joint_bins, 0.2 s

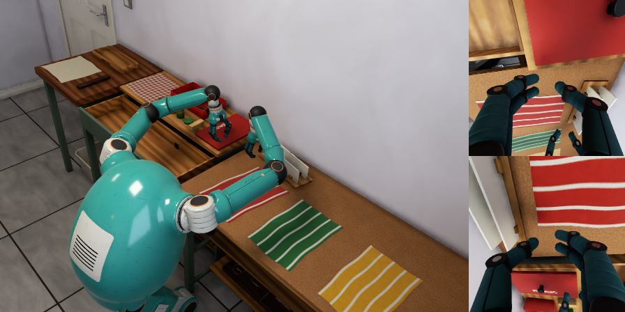R joints 115 42 -60 74 82 -94 -109, 630 -47 937, 19 9 -98, -95 25 -17, 25, tips 0 -22 145, 12 21 147, -12 21 147. L joints 104 55 -48 83 86 -98 -143, 610 146 934, 13 -18 -98, 96 -21 16, 24, tips 0 21 145, 12 -20 147, -12 -20 146. Torso joints 366. Base. Camera -617 -930 2082, 62 50 -61, 66 -75 5

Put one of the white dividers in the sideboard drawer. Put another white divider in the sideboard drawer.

128 128 128 128 128 128 127 52 128 128 128 128 128 128 128 128 128 128 127 128 127 128 128 128 50 128 128 128 128 128 128 128 128 128 128 151 107 127
